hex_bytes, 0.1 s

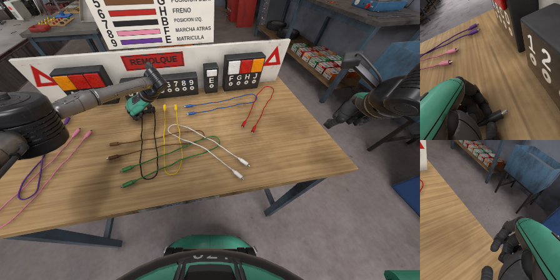R 351 312 312, -17 97 20, 77 0 64, 13, tips 17 27 106, 17 67 107, 6 43 74, -10 40 66, -21 39 60. L -301 456 498, -8 97 24, 96 1 28, 3, tips 18 -33 106, 18 -58 108, 6 -43 74, -10 -40 66, -22 -39 59. Base. Head 0 46. Camera 452, 0 79 61, 100 0 0

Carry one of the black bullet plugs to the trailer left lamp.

800800800800800800DEA800800800800800800800800800800800800800800800800800800800800800FFF80D7987CD8118597CC8018017EC8008017EC8017F57E3800800800800800
